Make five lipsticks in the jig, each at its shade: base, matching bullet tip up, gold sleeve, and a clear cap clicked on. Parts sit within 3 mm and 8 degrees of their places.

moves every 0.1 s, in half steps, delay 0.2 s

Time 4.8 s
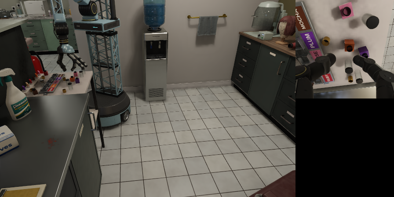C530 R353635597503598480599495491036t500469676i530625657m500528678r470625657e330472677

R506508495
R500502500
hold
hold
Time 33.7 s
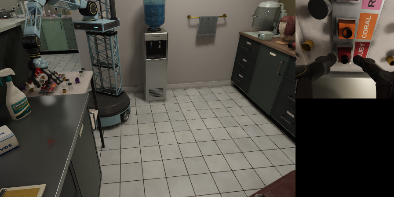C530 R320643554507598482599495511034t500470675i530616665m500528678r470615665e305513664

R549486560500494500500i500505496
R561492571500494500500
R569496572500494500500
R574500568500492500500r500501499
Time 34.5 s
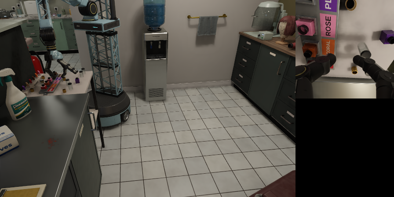C530 R342638576509598481598495519035t500469675i530623659m500528678r470624657e312491671

R577510533502494500500i500503497
R566512524
R548510516500496498500
R529510509
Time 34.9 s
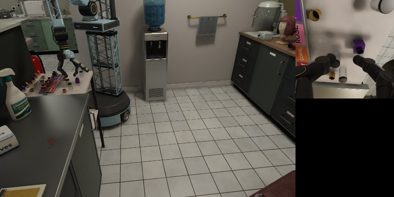C530 R360640585509598481597495524035t500469675i530623659m500528678r470625657e323486669

R510508503
hold
R500500500
hold
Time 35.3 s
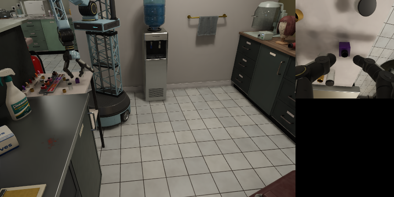C530 R367642587510598481597495525035t500469675i530622659m500528678r470625657e327486668

hold
R500508500500498500500
R500520500500496500500
R500530502500496500500
R500532502i500502498
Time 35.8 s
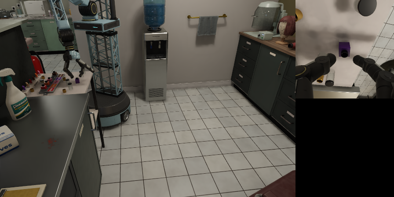C530 R367643587510598481596495526035t500469675i530622659m500528678r470625657e327487668

R500526500t500503500m500497500
R500514500t500504500m500496500
R500506500i500503497m500496500
Rt500504500m500496500
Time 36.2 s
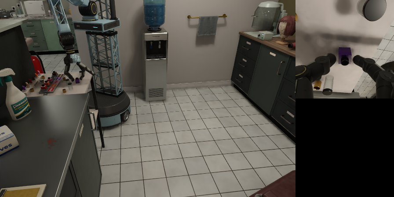C530 R367649587511598482596495527035t500469675i530622660m500528678r470625657e327491665

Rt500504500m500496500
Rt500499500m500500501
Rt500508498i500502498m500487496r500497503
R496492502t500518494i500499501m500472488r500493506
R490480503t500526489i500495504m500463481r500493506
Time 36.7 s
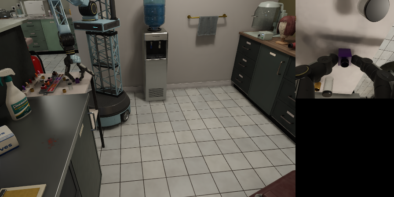C530 R367650587511598482596495527025t500474676i530621660m500523678r470625657e327491665

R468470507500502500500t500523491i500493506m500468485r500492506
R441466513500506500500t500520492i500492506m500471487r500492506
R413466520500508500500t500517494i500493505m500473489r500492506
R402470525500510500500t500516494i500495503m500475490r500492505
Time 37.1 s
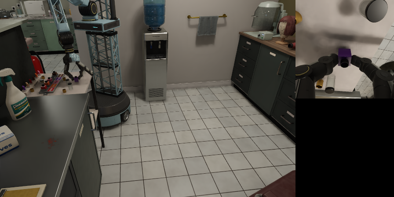C530 R364646588511598482596495527020t500476675i530617664m500520677r470618663e325489667

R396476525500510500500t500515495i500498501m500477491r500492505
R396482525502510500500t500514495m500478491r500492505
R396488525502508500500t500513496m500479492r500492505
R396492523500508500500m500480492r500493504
